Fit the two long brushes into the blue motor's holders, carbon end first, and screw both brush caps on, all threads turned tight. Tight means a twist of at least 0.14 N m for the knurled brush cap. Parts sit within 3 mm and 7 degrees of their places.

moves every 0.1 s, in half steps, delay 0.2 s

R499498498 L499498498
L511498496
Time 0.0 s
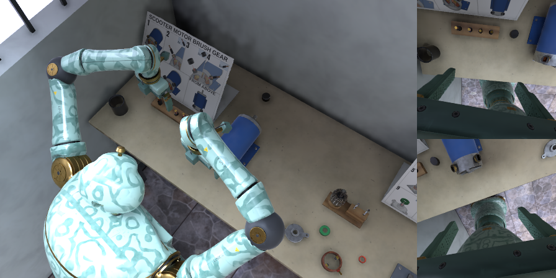C563 R479761360500600501572500430110e518721300 L439773425500600500572500430110e369735429

L530498494
R500500500 L550500490
L566500489
L576498487
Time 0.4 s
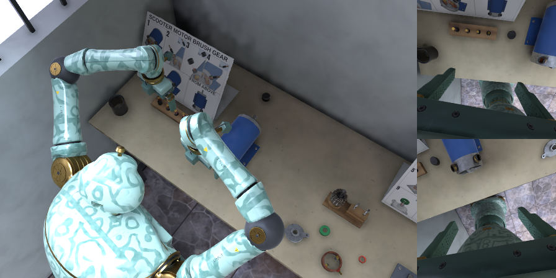C563 R479761359500600501571500430110e518721300 L442773424500600500572500430110e372734429

L580498486
L574500486
L564500488
L542498491
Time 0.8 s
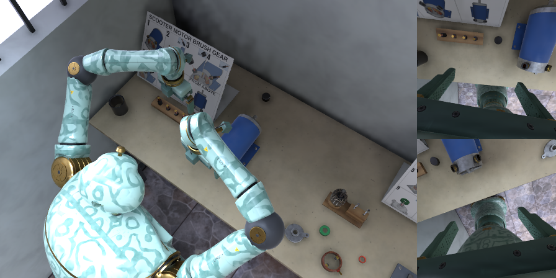C563 R479761360500600501572500430110e518721300 L460773421499600499571500430110e387732427

L518498496
hold
hold
hold
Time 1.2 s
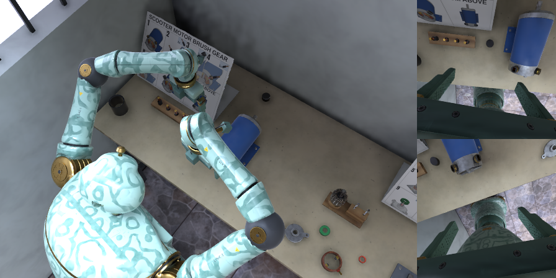C563 R480761360500600501572500430110e518721300 L467773420499600500572500430110e396732424

hold
hold
L499498498
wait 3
R499500498 L497496499
Re502498499 L497490499e499490496
Re502494499 L499484498e497480492
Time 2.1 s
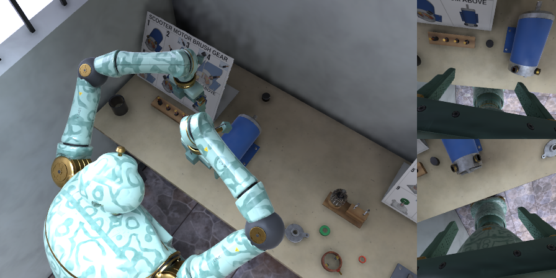C563 R479761360500600501572500430110e518721300 L467773420500600500572500430110e396732424

R497500499e501490497 L499476498502500499500e498472488
Re501488497 L497472497e495468487
R500502500e501486497 L497468499e495464487
Re501482497 L499464498e497460486
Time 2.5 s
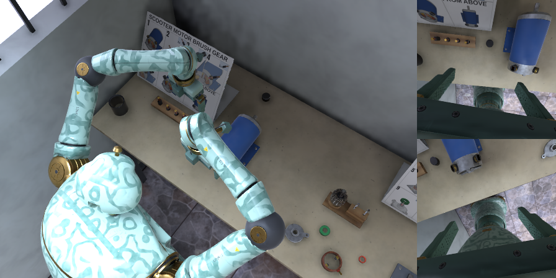C563 R479761360500600501571500430110e518720300 L467769420500600500571500430110e396728423

Re501480497 L499460498e499458485
Re501480496 L499458498e498458484
R499500498e501480496 L500458500e498458484
Re501480496 L500458500e499458485
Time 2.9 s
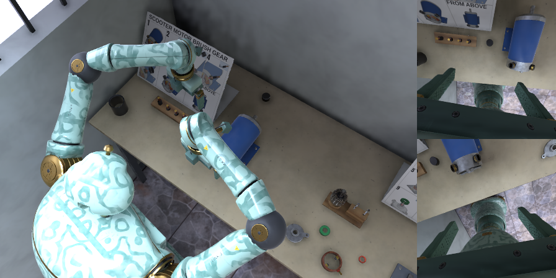C563 R480762360500600501571500430110e518716299 L467763420500600500571500430110e395720419

Re499476496 L499456498e499456485
Re499478498 L499458498e500460487
R497500499e499480498 L500462500e500464487
Re499482498 L501464502e500466489
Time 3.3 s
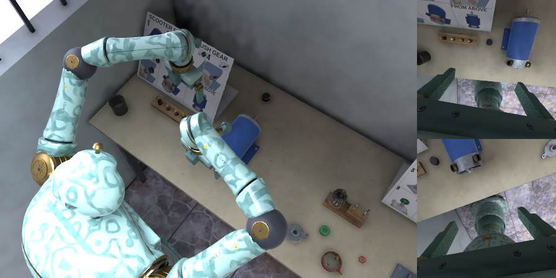C563 R480762360500600501571500430110e518712298 L467752420500600500571500430110e395710416

R499498498e499484498 L500470500e501472491
R499496498e499486496 L500474500e501476491
Re499490498 L499480498e502484493
L500486500e499488496
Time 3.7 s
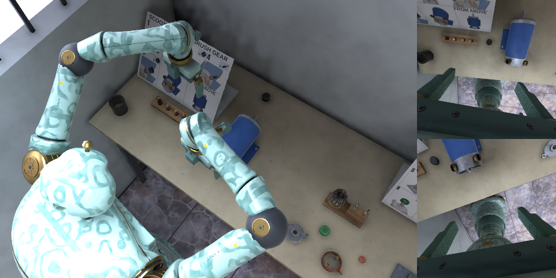C563 R480762360500600501571500430110e518708298 L467746420500600500571500430110e395703414

R498496501 L500492500
L500498500
R499498498
hold
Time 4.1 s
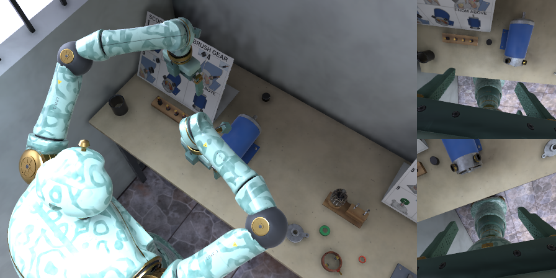C563 R479761360500600501571500430110e518706298 L467743420500600500572500430110e396700413

hold
hold
B501500502
B503499507
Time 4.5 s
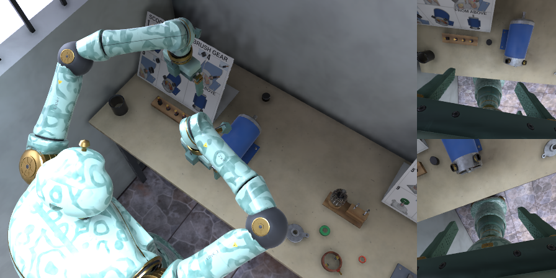C563 R480761359500600501571500430110e518706298 L467744420500600501571500430110e396701413

L500498500498500501500 B506498513
B510498520
B513497526
B515497532
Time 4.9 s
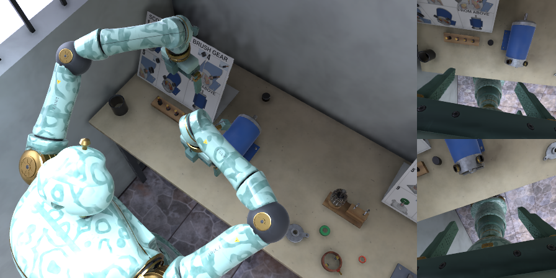C563 R479761362500600501573500431110e519706301 L466743422500600500573500432110e395701413

B518496538
B520496542
B522495545
B523495548
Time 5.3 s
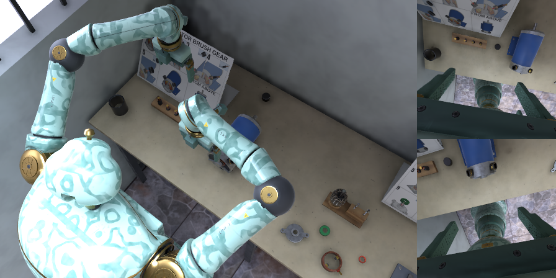C563 R478761374500600501580500440110e523706316 L458743433500600500580500440110e390701416

B524495550
B524495551
B524495550
B523496549
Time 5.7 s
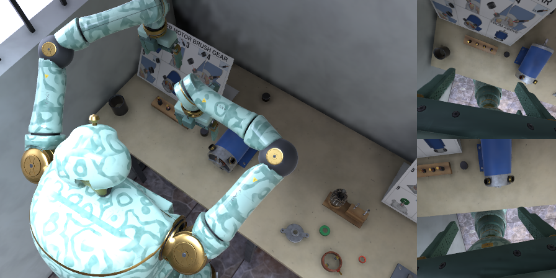C563 R474761391500600501587500452110e527706338 L446743446500600500588500452110e381701419

B522496546
B521495543
B519496539
B517497535
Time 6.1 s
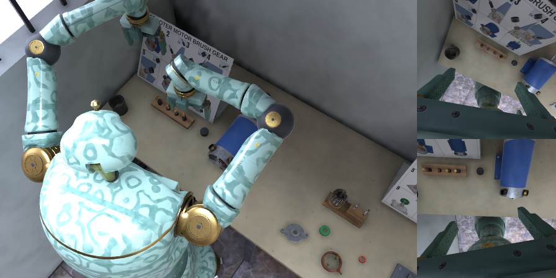C563 R468761406500600501593500464110e528706362 L432743457500600500593500464110e371701421

B514497529
B510497522
B507498516
B504499509
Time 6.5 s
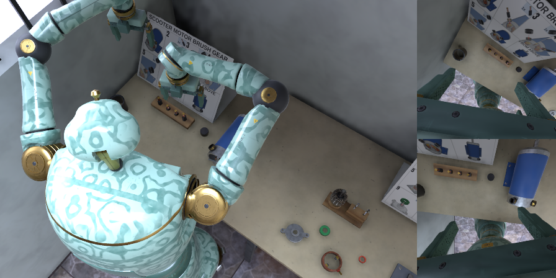C563 R463761416500600501596500473110e526706380 L423744463500600499596500473110e364701422

hold
hold
hold
hold
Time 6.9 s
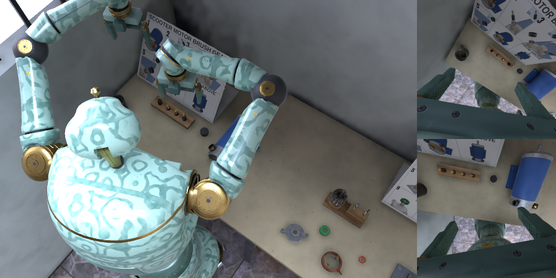C563 R461761419500600501597500476110e525706385 L420743465500600499597500476110e362701422

hold
R515510507502504498460
R532524516505508497460
R549536523505510497466
